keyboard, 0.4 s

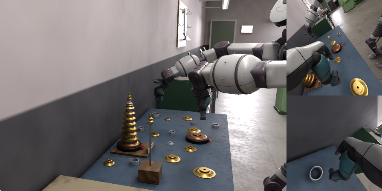R 127 489 2073, -1 100 3, -29 -3 96, 40, tips 22 17 145, 22 99 147, 9 54 92. L 280 359 1192, 1 100 2, -16 2 -99, 28, tips 24 -24 133, 24 -92 135, 9 -54 93. Base. Camera 603, 0 21 98, 100 -1 0

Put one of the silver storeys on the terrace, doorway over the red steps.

R> a17 f53 s40 e14 x1
